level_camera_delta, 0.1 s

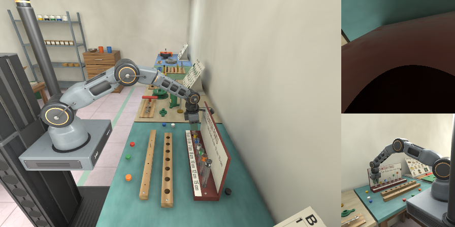R 146 517 758, 18 98 0, 1 0 -100, 21. Base. Camera 1388, 1 50 87, 100 -2 0

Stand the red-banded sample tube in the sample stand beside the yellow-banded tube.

R500503500500500500496
